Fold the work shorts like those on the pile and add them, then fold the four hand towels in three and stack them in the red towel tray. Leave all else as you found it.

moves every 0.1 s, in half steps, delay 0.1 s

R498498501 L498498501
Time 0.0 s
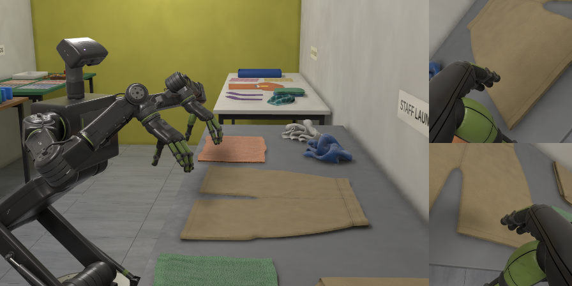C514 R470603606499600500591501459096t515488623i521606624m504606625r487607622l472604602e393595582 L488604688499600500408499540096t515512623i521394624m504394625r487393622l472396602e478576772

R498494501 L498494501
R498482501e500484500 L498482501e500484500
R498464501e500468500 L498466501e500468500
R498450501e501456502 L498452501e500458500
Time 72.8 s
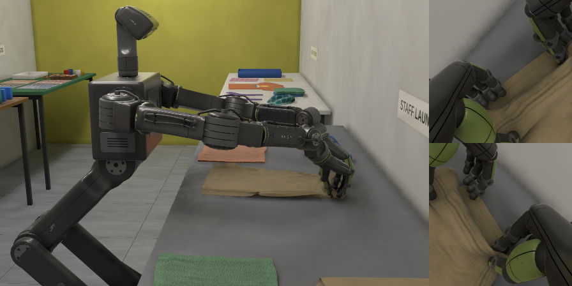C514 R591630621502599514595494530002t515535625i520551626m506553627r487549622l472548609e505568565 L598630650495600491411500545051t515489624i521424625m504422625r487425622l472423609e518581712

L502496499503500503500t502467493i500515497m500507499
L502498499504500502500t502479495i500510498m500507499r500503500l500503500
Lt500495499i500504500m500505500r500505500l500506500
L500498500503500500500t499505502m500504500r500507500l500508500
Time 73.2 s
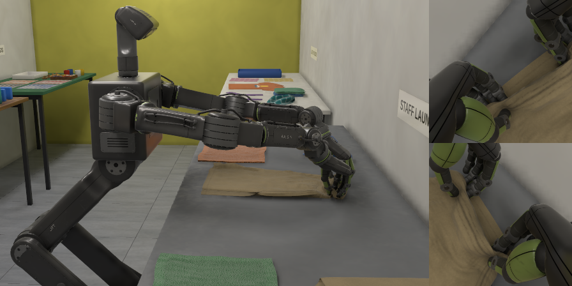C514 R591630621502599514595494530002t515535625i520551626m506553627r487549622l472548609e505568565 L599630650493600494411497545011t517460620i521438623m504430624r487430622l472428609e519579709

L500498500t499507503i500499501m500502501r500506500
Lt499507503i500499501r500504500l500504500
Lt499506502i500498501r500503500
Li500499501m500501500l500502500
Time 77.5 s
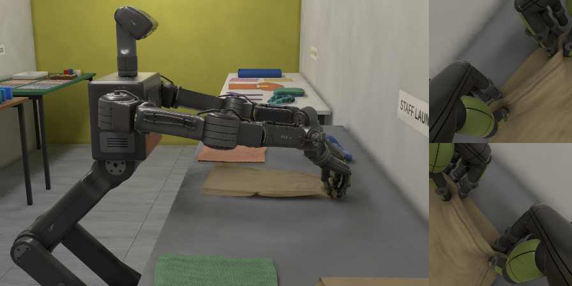C514 R591630621502599515595493530002t515535624i520551626m506553627r487549622l472548609e505568565 L595631651494600494411497545000t515456622i517441626m504445624r487449621l472447609e518581714

R496508498 L495508504r500501500l500501500
R492500499 L490498501500500500500i491519492
R487488500499500498500 L487486500500500497500m501506497r500501500
R483472502499500496500 L483470502502500496500i492520492
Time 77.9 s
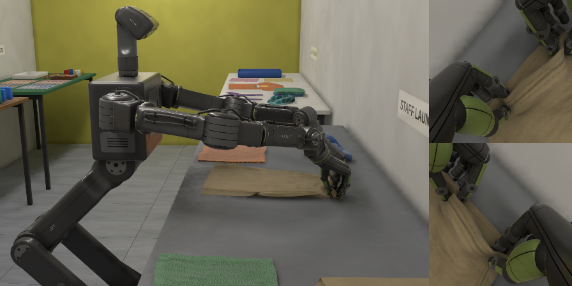C514 R591629621502599514595494530002t515535624i520551626m506553627r487549622l472548609e505567564 L594630651494600494410497544000t515454621i520440627m504445624r487450622l472448609e518581717

R481458503500502494500 L480454501502500493500i500524490
R481452503500502494500 L480450501501500492500
R481456503499500496500 L482456500499500493500
R487468503 L486468502499500496500i499524490
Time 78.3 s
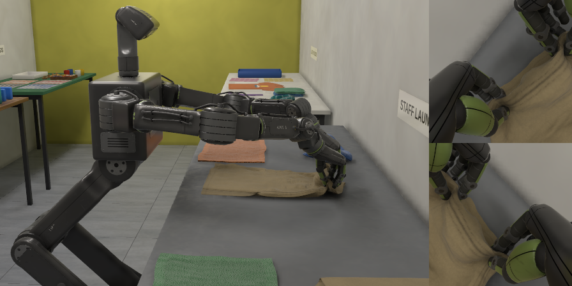C514 R588621621506599514595490529001t515535624i520551626m506553627r488549622l472548609e503564560 L591622651499600495410502544000t516454621i520440627m504445624r487450622l472448609e518579721

R493480501499500498500 L490478501r500501500
R497490500
hold
hold
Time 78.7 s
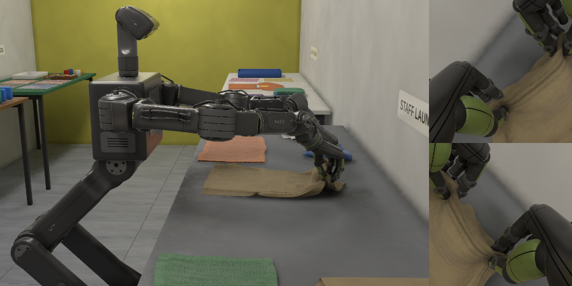C514 R587618621507599513595490529001t515535624i520551626m506553627r488549622l472548609e502561559 L590618651501600495410503544000t515454621i517439627m504446624r487451622l472448609e518578723

hold
R500502500 L500502500
R504510502501500502500 L504510499
R508520501501500504500 L511518498500500503500
R513526500501500504500 L517524498500500506500
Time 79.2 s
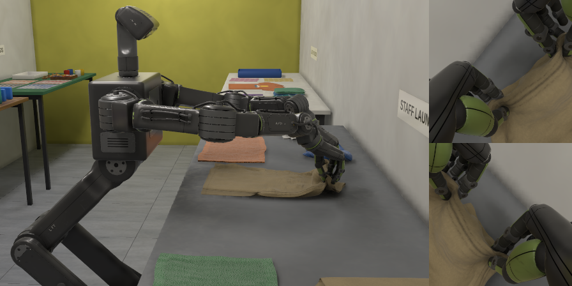C514 R588620622506599513595490529001t515535624i520551626m506553627r488549622l472548609e502562560 L591620651500600495411503545000t515454621i517439627m504446624r487451622l472448609e518578722

R516528500501500504500 L517526498498500507500
R516526500501500504500e510514523 L514524498500500506500
R510522499 L511518498501500504500
R506514500 L507512499500500503500
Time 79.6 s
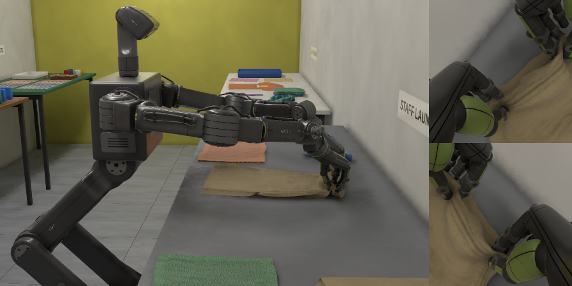C514 R591626621502599514595494530001t515535624i520551626m506553627r488548622l472548609e504566564 L594626651495600495411498545000t515454621i518439627m504446624r487451622l472448609e518580717

R501506502500500500500 L503504500
hold
hold
R497498500 L497498500501500502500r500499500
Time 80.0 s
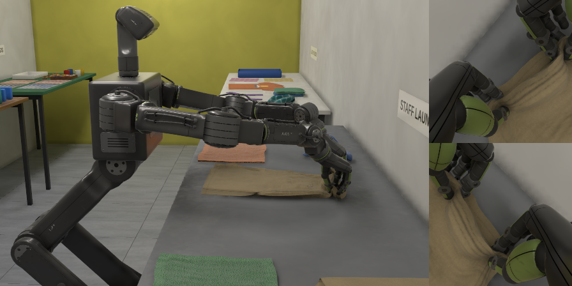C514 R592628621502599514595494530001t515535624i520551626m506553627r488548622l472548609e505567565 L595627650494600494411497545000t515454621i518439627m504446624r487451622l472448609e518580715

Lt502491496i503514495m501497500r499491501l498492502
L500498500t500518503i503491499m500483502r499476502l498483503
L500496500501500502500t499535503i503476499m500471501r500467500l500468500
L499496498t499540503i500476499m500475501r500475499l502475499
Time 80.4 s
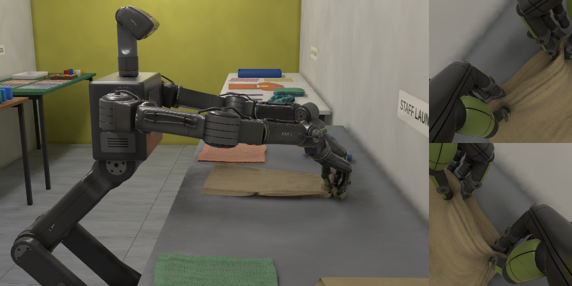C514 R592628621502599514595494530001t515535624i520551626m506553627r488548622l472548609e505567565 L596627650493600495411496545021t515468624i521432626m504431626r486429624l470431612e519580713

L499496498501500502500t500527500i500481499r502487498l502482497
L500498500t500511499i500493499m500493499r501493499l502491498
L500498500501500502500m500496500
L499498498501500502500
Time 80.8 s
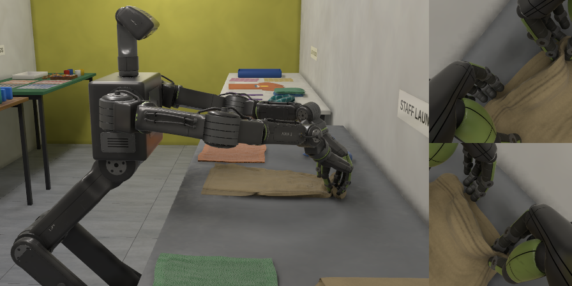C514 R592628621502599514595494530001t515535624i520551626m506553627r488548622l472548609e505567565 L596627650491600496411494545064t515493624i521413625m504414625r488414622l472411609e519579711

L499496498501500502500m500499500
L498496501501500502500
L498496501501500502500
L500498500501500502500
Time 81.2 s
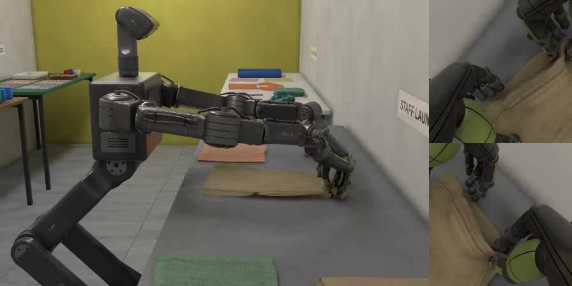C514 R592628621502599514595494530001t515535624i520551626m506553627r488548622l472548609e505567565 L596627650490599497411492545065t515494624i521413625m504413625r488413622l473411609e519578710

L500498500503500500500
L499496498504500502500
hold
L499498498501500502500
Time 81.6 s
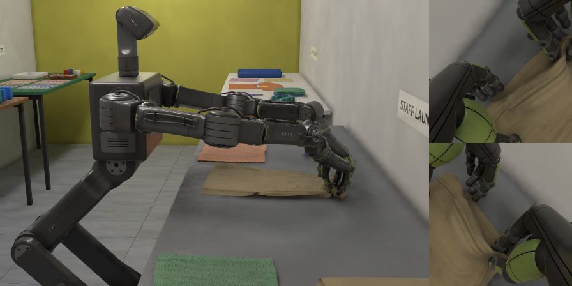C514 R592628621502599514595494529001t515535624i520551626m506553627r488548622l472548609e505567565 L596627649489599499411490545065t515494624i521413625m504413625r488413622l473411609e519577707

hold
L498496501501500502500
L500496500
L499496498501500502500
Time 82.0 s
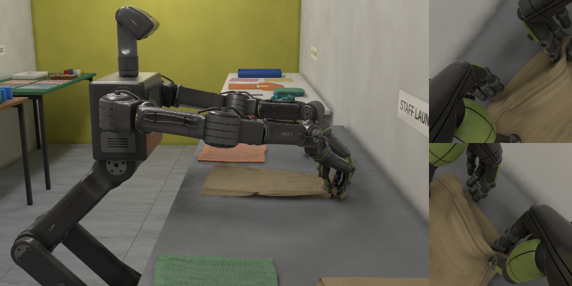C514 R592628621502599514595494530001t515535624i520551626m506553627r488548622l472548609e505567565 L597627649488599500411489545065t515494624i521413625m504413625r488413622l473411609e520576706

hold
L498498501501500502500
L498498501
L500496500501500502500
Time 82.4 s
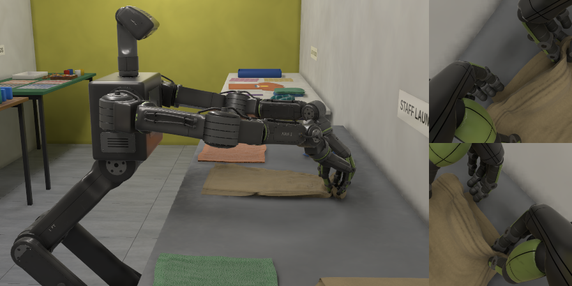C514 R592628621502599514595494530001t515535624i520551626m506553627r488548622l472548609e505567565 L597627649486599501411487544065t515494624i521413625m504413625r488413622l473411609e520576704

L499496498501500502500
L497498500
hold
hold
hold
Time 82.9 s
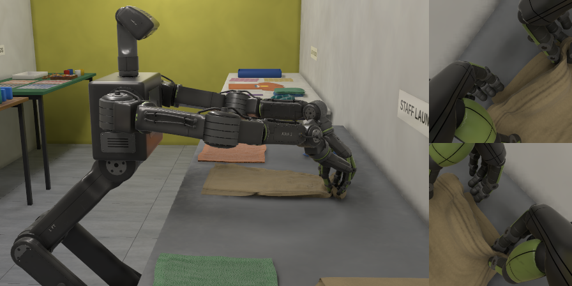C514 R592628621502599514595494530001t515535624i520551626m506553627r488548622l472548609e505567565 L597627649485599502411486544065t515494624i521413625m504413625r488413622l473411609e520575702

L496498501500502500500
L494500500500506500500
L490500498500508500500
L487500498502510499500
L487502498502514499500
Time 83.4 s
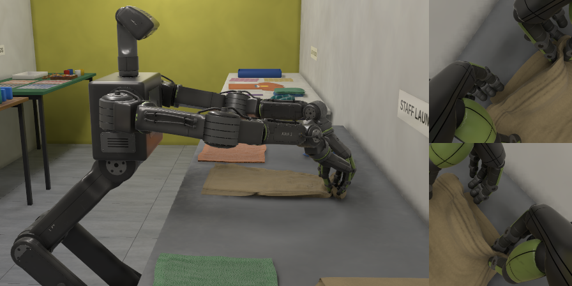C514 R592628621502599514595494530001t515535624i520551626m506553627r488548622l472548609e505567565 L596627649486599503414486548065t515494624i521413625m504413625r488413622l473411609e520576703

L489502496502514499500
L490500495500510500500
L493498498500506500500
L494498500
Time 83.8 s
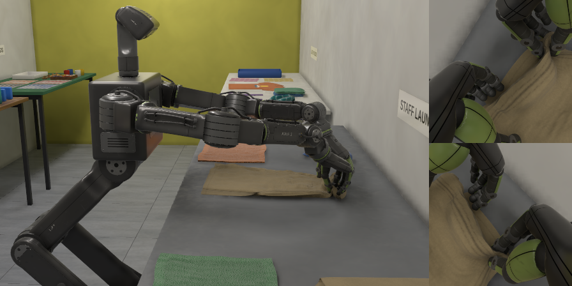C514 R592628621502599514595494530001t515535624i520551626m506553627r488548622l472548609e505567565 L595628648486599505418486556065t515494624i521413625m504413625r488413622l473411609e519577703

L496498501
hold
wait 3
L496500501
L496502501
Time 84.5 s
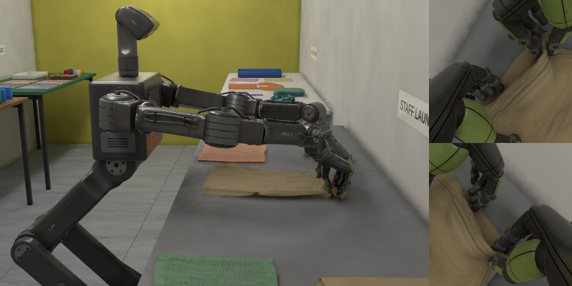C514 R592628621502599514595494530001t515535624i520551626m506553627r488548622l472548609e505567565 L594628648486599505418486556065t515494624i521413625m504413625r488413622l473411609e519577703

L497502503
L497502503
hold
hold
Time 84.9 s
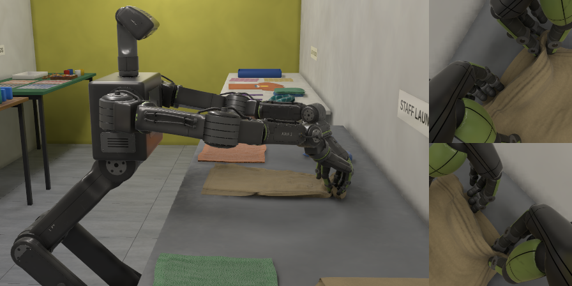C514 R592628621502599514595494530001t515535624i520551626m506553627r488548622l472548609e505567565 L594629648486599505418486556065t515494624i521413625m504413625r488413622l473411609e519577704

hold
L497500505
L498500513
L500500518
L501500520
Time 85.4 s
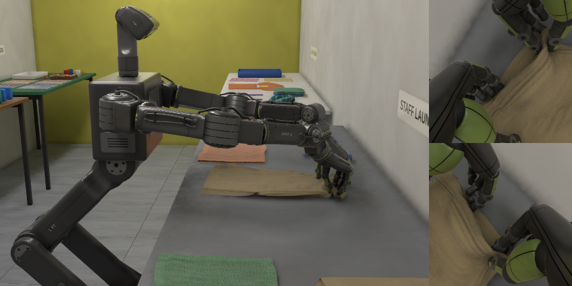C514 R592628621502599514595494530001t515535624i520551626m506553627r488549622l472548609e505567565 L594629650487599505418486556065t515494624i521413625m504413625r488413622l473411609e519578705

L500500521
L499502520
L499500520
L500500521i499501500
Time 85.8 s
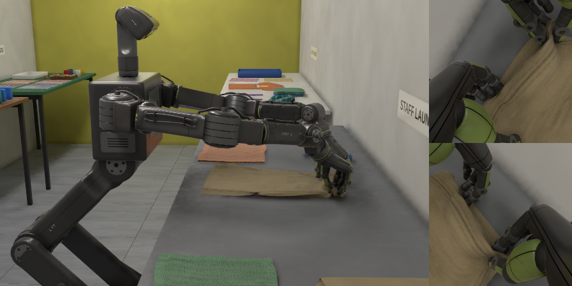C514 R592628621502599514595494530001t515535624i520551626m506553627r487549622l472548609e505567565 L595629653487599504418487556066t515494624i521413625m504413625r488413622l473411609e519578708

L500502521
L501502520
L500500521
L501502523m499501501
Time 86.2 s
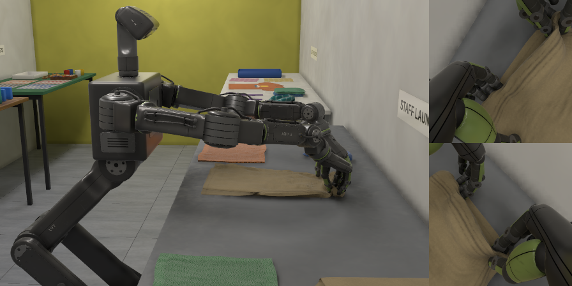C514 R592628621502599514595494530001t515535624i520551626m506553627r487550622l472548609e505567565 L595630657487599504418487556065t515494624i521413625m504413625r488413622l473411609e519579711

L500502518i500501500
hold
hold
Li500502500
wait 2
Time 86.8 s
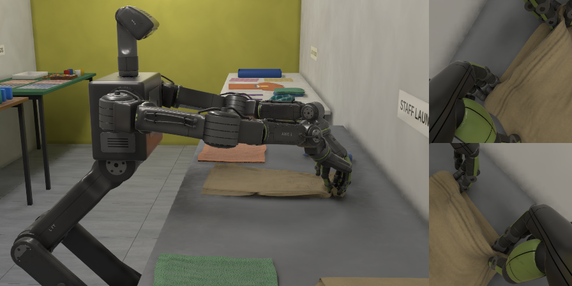C514 R592628621502599514595494530001t515535624i520551626m506553627r487550622l472548609e505567565 L596630659487599504418487556065t515494624i521413625m504413626r488413622l473411609e519579712

L494502500500494500500
L493502498499488496500
L493504495498482494500
L493504495495480494500m500500499
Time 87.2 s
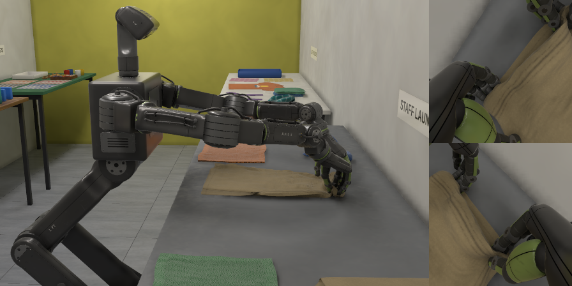C514 R592628621502599514595494530001t515535624i520551626m506553627r487550622l472548609e505567565 L596630658490599502414490550064t515494624i521415625m504414626r488413622l473411609e518580715

L493504492495480494500
L493504492496482495500i499499500
L495504494496486495500
L495504497497490497500
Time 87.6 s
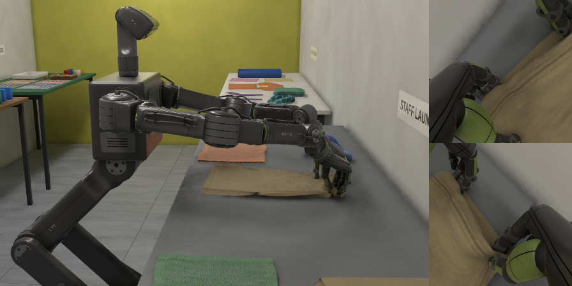C514 R592628621502599514595494530001t515535624i520551626m506553627r487549622l472548609e505567565 L595631657494600497408496539064t515494624i521415625m504413625r488413622l473411609e517583718

Li500498500
Li500497501
Lt500499501m500500501
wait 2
Li500496500r500503500l500503500
L497506500t501494500i500500499m500502500r500504500l500505500
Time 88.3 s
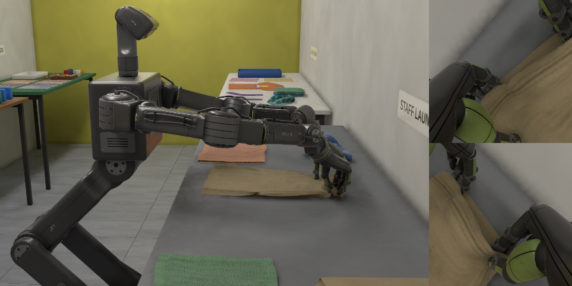C514 R592628621502599514595494530001t515535624i520551626m506553627r487549622l472548609e505567565 L595631656495600497407497537064t515493625i521414626m504413626r488413622l473411609e517583718

Lt501487499i500504499m500504499
Lt501480498i500508499m500506499
L497506500t501485498m500506499r500503500l500502500
Lt500491499i500507500m500507500r500507500l500506500
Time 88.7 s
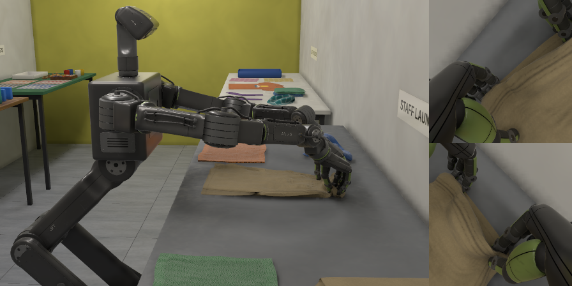C514 R592628621502599514595494530001t515535624i520551626m506553627r487549622l472548609e505567565 L595631656495600497407497537048t515481624i521418625m504417625r488417622l473416609e517583718

Lt500497500m500506500r500508500l500508500
Lt500501500r500507500l500507500
Li500503500m500504500r500505500l500505500
Lt500501500r500504500l500503500
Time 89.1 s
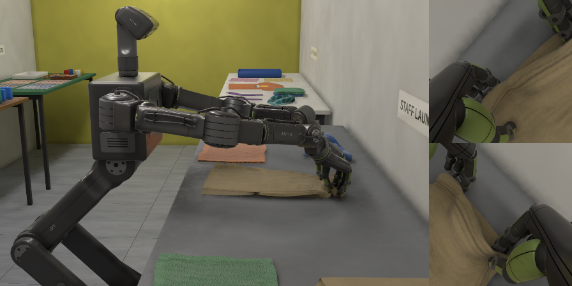C514 R592628621502599514595494530001t515535624i520551626m506553627r487549622l472548609e505567565 L595631656495600497407497537040t515478624i521422625m504422625r488425622l473424609e517583718

Lt500502500i500502500
Lt500496500i500505500m500502500l500501500
L494506502t501485497i500510499m500505499l500501500
L491506502t502473492i500516497m500508498r500501500
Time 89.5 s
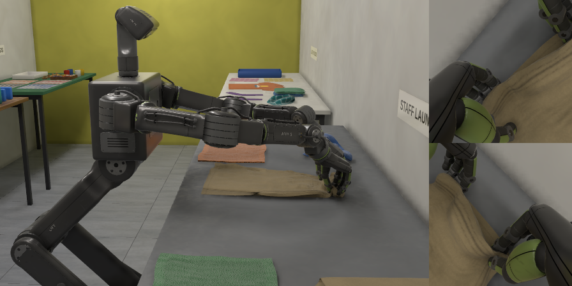C514 R592628621502599514595494530001t515535624i520551626m506553627r487549622l472548609e505567565 L595631656495600497407497537035t515476623i521424625m504426625r488429622l473426609e517583718

L490506503t503471490i499518496m500509498r500502500l500503500
L490506503i499515497m500508499r500504500l500504500
L490504503t501489496i499511497m500507499r500505500l500506500
L491504502t501493498i500510498m500507499r500506500l500506500
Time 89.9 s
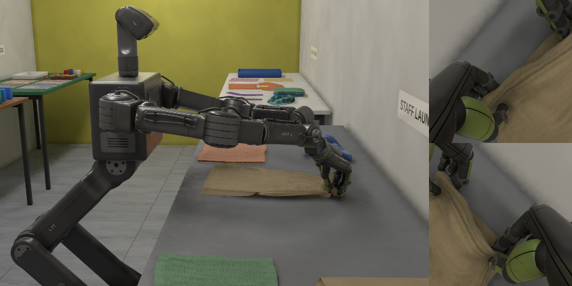C514 R592628621502599514595494530001t515535624i520551626m506552627r487549622l472548609e505567565 L594631657495600497407497537000t517452616i521437623m504436623r488432622l473431609e517584720

L491506502t501492498i500511498r500505500l500505500
L490506503t501491497i500512497m500505500r500505500l500504500
L490508503t501490496i499513496m500505499r500504500l500504500
L490510503t501489495i499514496m500505499r500504500
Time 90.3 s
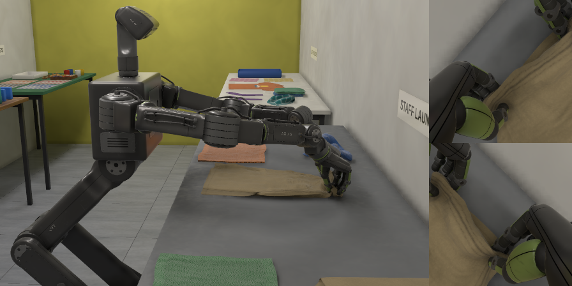C514 R592628621502599514595494530001t515535624i520551626m506552627r487549622l472548609e505567565 L593631657495600496407497537000t518451618i521437624m504440623r488439622l472437609e517584721

L490510503t501488495i499515496m500505499l500503500
L488510505r500502500
L488510505t501487494i500516495m501506498r500502500l500502500
Lt501486493i500517494m501506498r500503500l500502500
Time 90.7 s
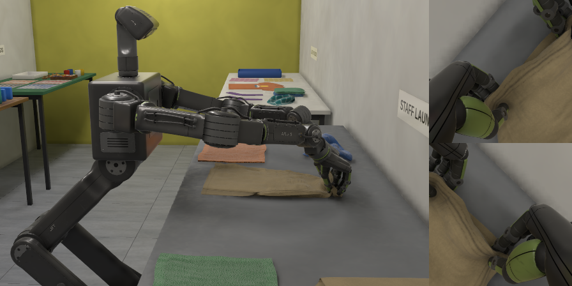C514 R592628621502599514595494530001t515535625i520551626m506552627r487549622l472548609e505567565 L592631657496600496407497537000t517451618i521437625m504441624r488441622l472439609e516584722

L491510505503500503500l500502500
L488510505m500506498
L488510505i498518494m500506498l500501500
L490508503l500501500
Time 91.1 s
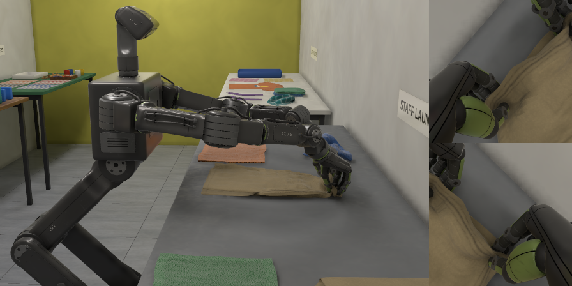C514 R592628621502599514595494530001t515535625i520551626m506552627r487550622l472548609e505567565 L591631658495600496407497537000t518451619i522437625m504442624r488444622l472441609e516585723

L490508503t500485493m500506497r500501500
L490510506i499519494l500501500
L490510506m500507497
L490510503r500501500l500501500
